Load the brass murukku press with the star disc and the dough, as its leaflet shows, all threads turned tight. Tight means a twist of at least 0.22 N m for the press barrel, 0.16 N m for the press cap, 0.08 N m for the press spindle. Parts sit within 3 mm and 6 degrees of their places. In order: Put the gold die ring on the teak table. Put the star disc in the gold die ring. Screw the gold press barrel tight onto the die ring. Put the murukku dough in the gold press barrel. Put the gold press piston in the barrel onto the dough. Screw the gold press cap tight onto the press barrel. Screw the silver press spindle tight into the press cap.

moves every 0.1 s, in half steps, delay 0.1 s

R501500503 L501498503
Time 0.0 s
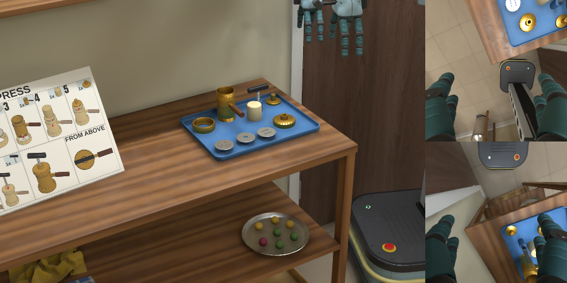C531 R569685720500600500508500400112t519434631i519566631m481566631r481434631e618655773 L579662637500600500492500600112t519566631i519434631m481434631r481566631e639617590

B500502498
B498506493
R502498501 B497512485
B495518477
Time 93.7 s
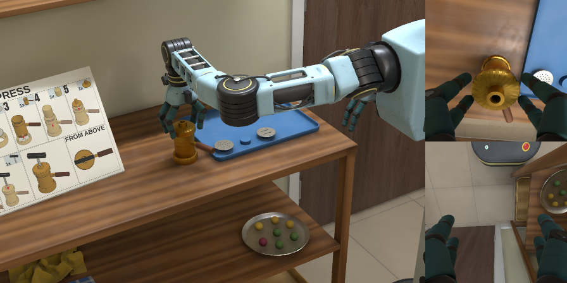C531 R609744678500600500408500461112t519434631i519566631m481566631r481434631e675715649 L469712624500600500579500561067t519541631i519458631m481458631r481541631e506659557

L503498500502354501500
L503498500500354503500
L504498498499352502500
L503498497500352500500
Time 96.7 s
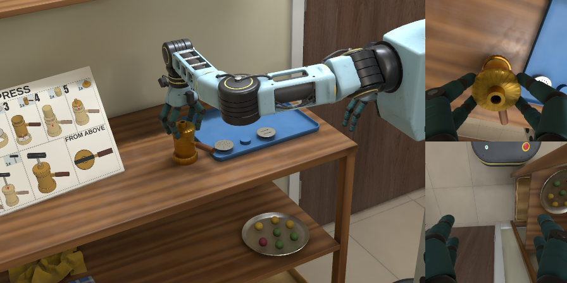C531 R609744678500600500408500461112t519434631i519566631m481566631r481434631e674715649 L469713624499600500584501555052t520534630i519466631m481466631r481533631e506659557

L503514500498594499500
L503514500498556499500
hold
hold
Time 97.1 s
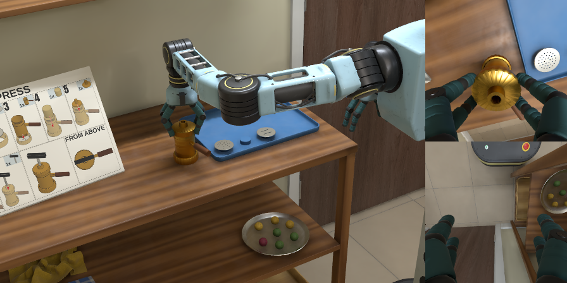C531 R609744678500600500408500461112t519434631i519566631m481566631r481434631e674715649 L470713624499600500600501509052t520534630i519466631m481466631r481533631e506659557

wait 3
L501508498
L501502498t499481496i500530491m500530491r500470491
L501500498t500493499i500511498m500510498r500489498
L501498498t500501500i500499500m500499500r500501500
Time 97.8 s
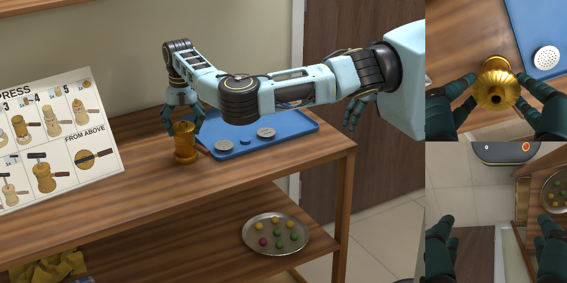C531 R609744678500600500408500461112t519434631i519566631m481566631r481434631e674715649 L470713624499600500600501507053t520534630i519466631m481466631r481534631e506659557

L501494498t500503500i500497500m500497500r500503500
L501488498500502500500t500505500i500495500m500495500r500504500
L504460501t499505500i500494500m500494500r500505500
L510430506500494500500t499504501i500496500r500505500
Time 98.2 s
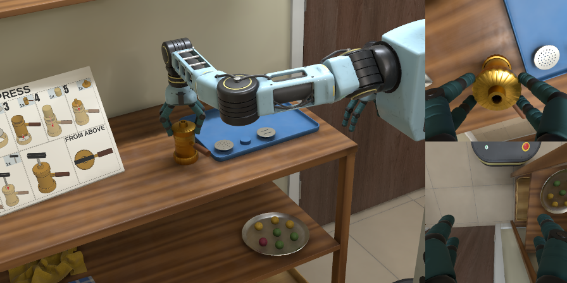C531 R609744678500600500408500461112t519434631i519566631m481566631r481434631e675715649 L469712624500600499600500506059t520538630i519463631m481463631r481537631e506659557

L531414531500474500500t499501501r500503500
L557420560500448500500t499493501i500507501m500507501r500493501
L580448588500424500500t499487500i500513500m500513500r500487500e493524567
L596480606500408500500t500488500e496532583
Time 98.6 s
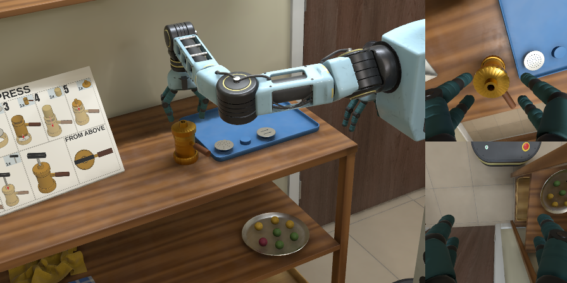C531 R609744678500600500408500461112t519434631i519566631m481566631r481434631e675715649 L473701628500600500599500517064t519540631i519460631m481460631r481540631e506659560

L604502616500400500500t500488500i500512500m500512500r500488500e500532594
L609514619502396501500t500497500i500502500m500502500r500498500e506536602
L609520619502394501500t500492499i500512498m500512498r500488498
L609522619502394501500t500495500i500504500m500505500r500495500e520526608
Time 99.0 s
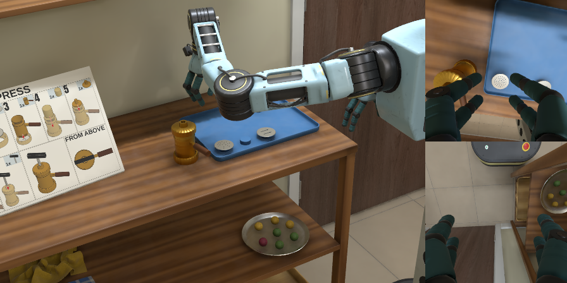C531 R609744678500600500408500461112t519434631i519566631m481566631r481434631e675715649 L488700645500600499577501564037t519526631i519473631m481473631r481527631e505664574

L609522619503394500500i500504500e527522611
L609522619503394500500t500496499i500506499m500506499r500494499e531506609
L609522619502394501500t500487495i500520493m500520493r500480493e541504613
L607522618502396501500t500497499i500504499m500505499r500495499
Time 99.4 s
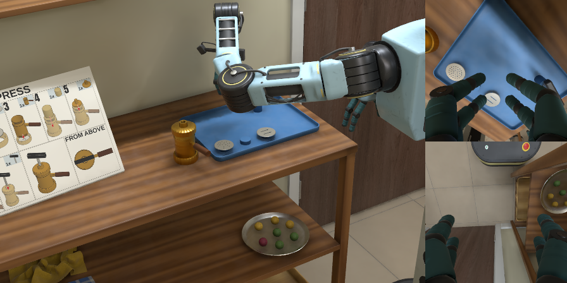C531 R609744678500600500408500461112t519434631i519566631m481566631r481434631e675715649 L505703665500600499529501596026t519521631i519478631m481479631r481521631e509668591

L601520610502402501500t500503502i500496502m500496502r500504502
L589516596502414501500
L569512571502434501500
L545508546503456500500
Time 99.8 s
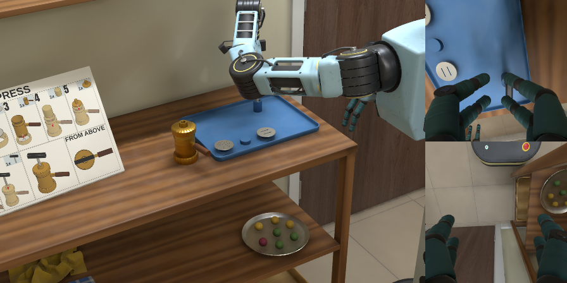C531 R609744678500600500408500461112t519434631i519566631m481566631r481434631e675715649 L520707683500600498475501597021t519519631i519482630m481483630r481517630e517669609

L525504523m500498500
L511502509503490500500r500501500
L506500502
hold
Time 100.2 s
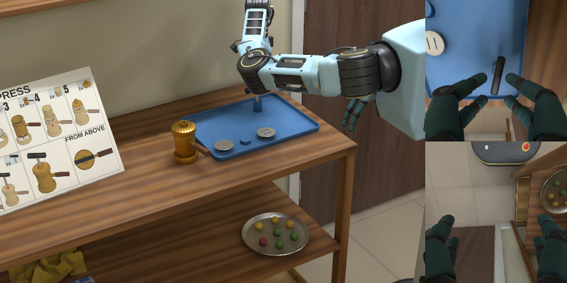C531 R609744678500600500408500461112t519434631i519566631m481566631r481434631e675715649 L526708689500600499457501590024t519520631i519480631m481480631r481520631e521669614

hold
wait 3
L500498497
hold
L500500497
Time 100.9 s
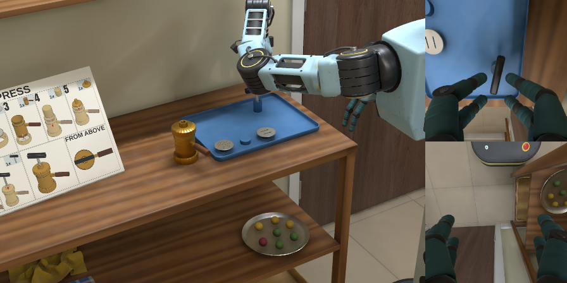C531 R609744678500600500408500461112t519434631i519566631m481566631r481434631e675715649 L526708689500600500457500590025t519520631i519480631m481479631r481521631e521669614

hold
hold
hold
L497502495505510497500
L492506494509522492500
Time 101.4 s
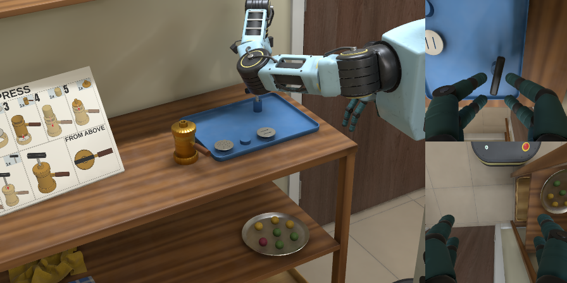C531 R609744678500600500408500461112t519434631i519566631m481566631r481434631e675715649 L526708689500600500457500590025t519520631i519480631m481479631r481521631e521669614

L488510493512532489500
L487514494512534489500
L491522495509526492500
L497530497
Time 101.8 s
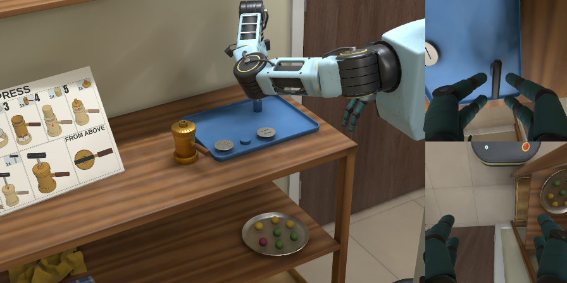C531 R609744678500600500408500461112t519434631i519566631m481566631r481434631e675715649 L524710688506600505472497596025t519520631i519480631m481479631r481521631e519670611

L501530498
L504526498501502498500t500494500i500505500m500505500r500494500
L504518498
L503510500t500494500i500505500m500505500
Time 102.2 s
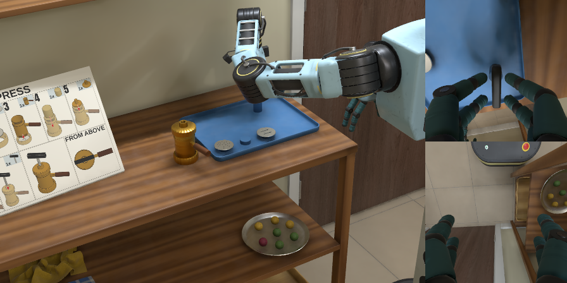C531 R609744678500600500408500461112t519434631i519566631m481566631r481434631e675715649 L524715688508599507476496597020t519518632i519481631m481481631r481518631e518672609

Lt500494500i500505500m500505500r500494500
Lt500494500i500505500m500505500r500494500
Lt500496500i500505500m500505500r500494500
Lt500494497i500508497m500507497r500493497
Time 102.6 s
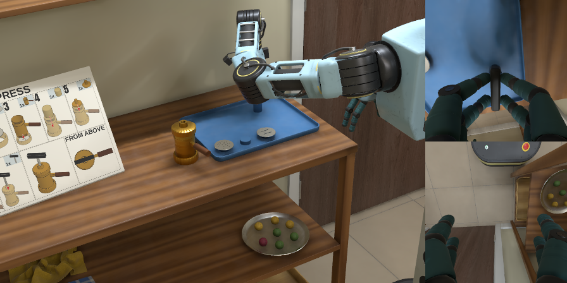C531 R609744678500600500408500461112t519434631i519566631m481566631r481434631e675715649 L524716688508599507476495597011t519512632i519485632m481485632r481513632e518673609

Lt500485492i500523488m500521489r500479488
Lt500477486i500535478m500533479r500467478
L503496500499500502500t500475485i500537475m500536476r500464475
L506478499496500505500r500465476
L507460501492500509500
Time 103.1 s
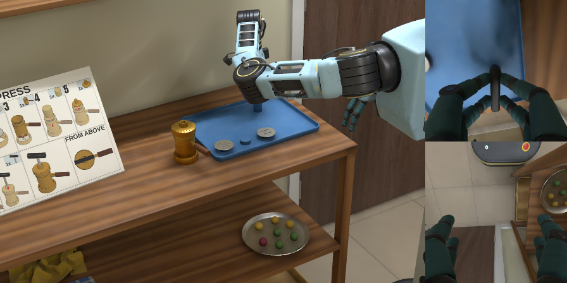C531 R609745678500600500408500461112t519434631i519566631m481566631r481434631e675715649 L524716688508599506476496597007t519510630i519487631m481487631r481511631e519673609

L510444503490500512500
L509438505488500514500
L509440505
L505446497
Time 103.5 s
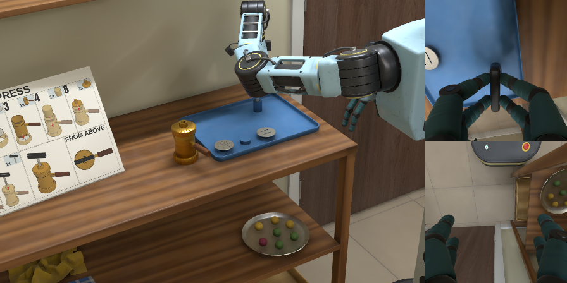C531 R609744678500600500408500461112t519434631i519566631m481566631r481434631e675715649 L525709689503600502477499597007t519510630i519487631m481487631r481511631e520669613

L501460467499504504500e481482482
L494474432500508503500e455480444
L485486391500514500500e434482401
L470490361498516499500
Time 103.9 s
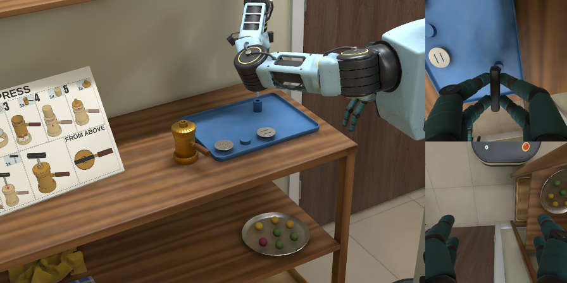C531 R609745678500600500408500461112t519434631i519566631m481566631r481434631e675715649 L525702685499600500478500598007t519510630i519487631m481487631r481511631e518665611

L442486355497520497500
L414478363497520497500
L391464378497522497500
L379450386497522500500
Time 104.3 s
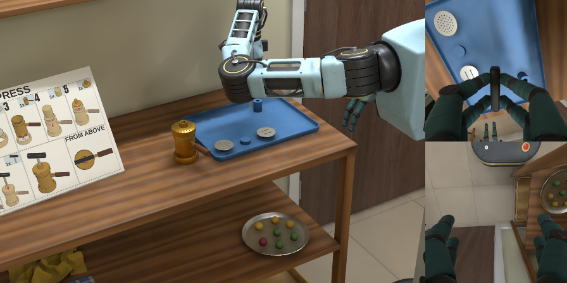C531 R609744678500600500408500461112t519434631i519566631m481566631r481434631e675715649 L517700664499600501488499599007t519510630i519487631m481487631r481511631e508663590

L375440390497520500500
L375434393497520500500
L374434395497520500500
L374434395499520502500
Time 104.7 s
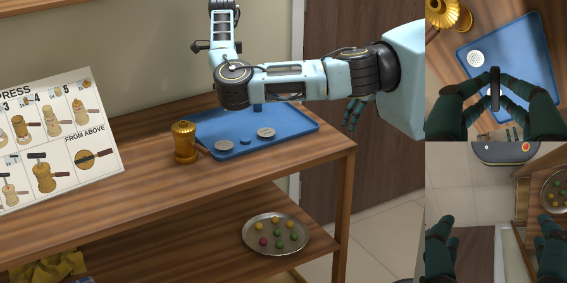C531 R609744678500600500408500461112t519434631i519566631m481566631r481434631e675715649 L497692647500600500499500600007t519510630i519487631m481487631r481511631e505658574

L376438396499520502500t500477487i500537474
L383446400500520500500
L409480422500516500500
L441514446499510502500
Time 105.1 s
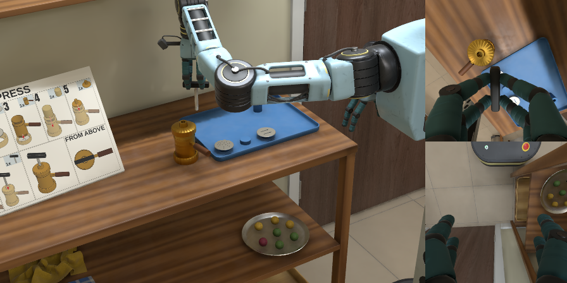C531 R609744678500600500408500461112t519434631i519566631m481566631r481434631e675715649 L477682631500600500510500599007t519510630i519487631m481487631r481511631e505655565

L470524470
L489518485
L497506495
hold
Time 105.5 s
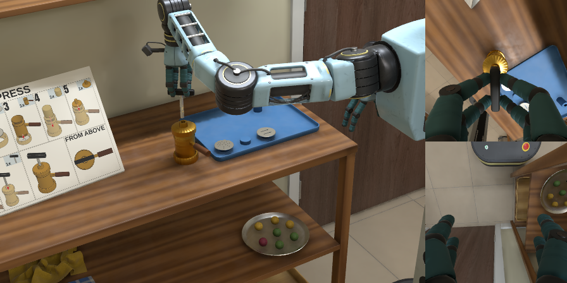C531 R609744678500600500408500461112t519434631i519566631m481566631r481434631e675715649 L469685625500600500514500599007t519510630i519487631m481487631r481511631e505654562

hold
hold
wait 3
L506496499
hold
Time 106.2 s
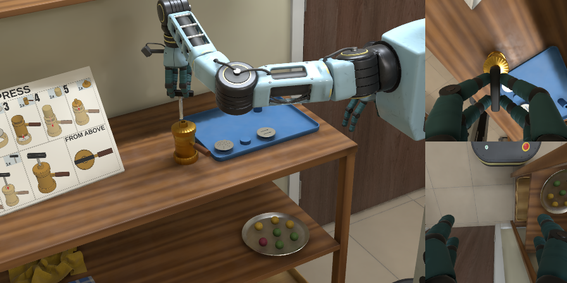C531 R609744678500600500408500461112t519434631i519566631m481566631r481434631e675715649 L469685625500600499514501599007t519510630i519487631m481487631r481511631e505654562

hold
hold
L503498500
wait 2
L504500498
L507502495
L507506495
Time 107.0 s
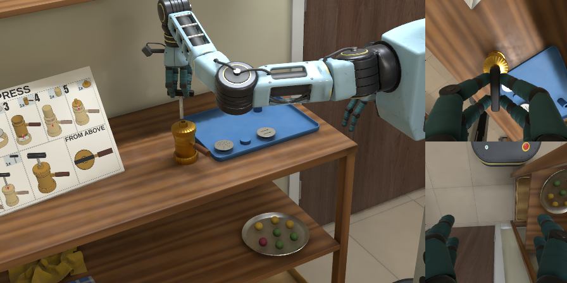C531 R609744678500600500408500461112t519434631i519566631m481566631r481434631e675715649 L469685625500600499514501599007t519510630i519487631m481487631r481511631e505654562

L507508495
L506512499
L506512499
L503514500
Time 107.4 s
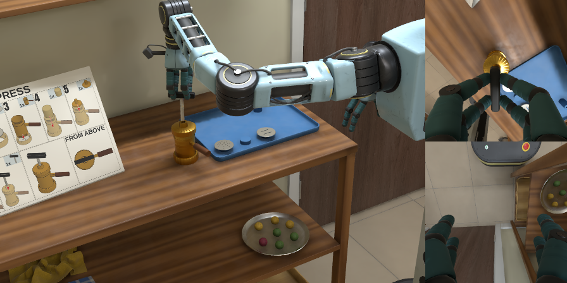C531 R609744678500600500408500461112t519434631i519566631m481566631r481434631e675715649 L470686624500600499514501599007t519510630i519487631m481487631r481511631e505654560

L501514498
L500512500
L500512500
L500512500
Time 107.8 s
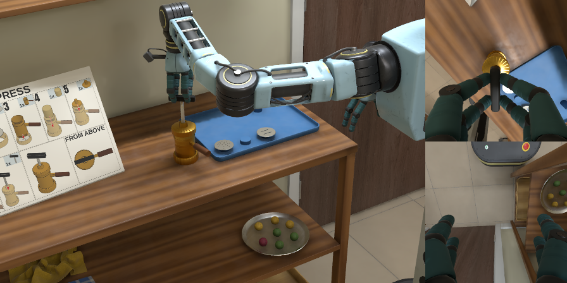C531 R609744678500600500408500461112t519434631i519566631m481566631r481434631e675715649 L470689624500600499514501599007t519510630i519487631m481487631r481511631e505655560

L500514500
L501512498
L503498500
L503498500
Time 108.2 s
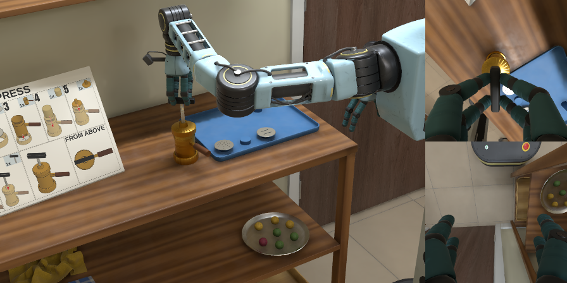C531 R609744678500600500408500461112t519434631i519566631m481566631r481434631e675715649 L469691625500600499514501599007t519510630i519487631m481487630r481511630e505655560

hold
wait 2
Lt500478488i500538473m500535476r500466477
hold
L503500500502508501500
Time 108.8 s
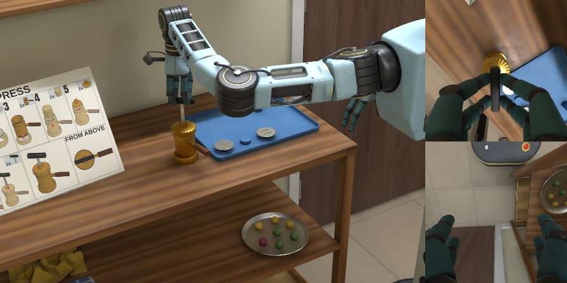C531 R609744678500600500408500461112t519434631i519566631m481566631r481434631e675715649 L469691625500600499514501599007t519510630i519487631m481487630r481511630e505655560

L503502500503520503500
L503504500503552503500
L503504500502590501500
L503504500500622503500
